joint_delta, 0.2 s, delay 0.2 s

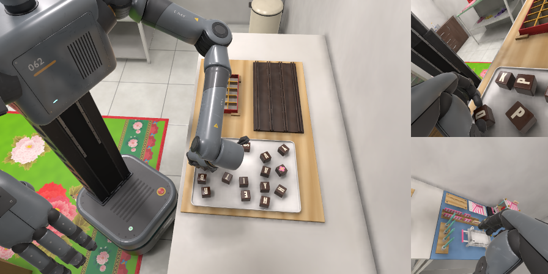R joints 27 76 17 119 -102 102 -148, 461 -258 455, 1 -1 -100, 100 0 1, 96, tips 17 -13 122, 29 106 123, 6 107 125, -18 107 121. L joints 52 40 -70 95 94 -100 -121, 440 136 35, 0 1 -100, 100 -8 0, 12, tips 17 -26 108, 26 -64 109, 6 -44 72, -13 -40 64. Torso joints 713. Camera 731 -229 890, -34 44 -83, 82 57 -3

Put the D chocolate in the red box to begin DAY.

R498499502500500500500500 L505533527544529486535488t501497499i500505499m500500497r500499497
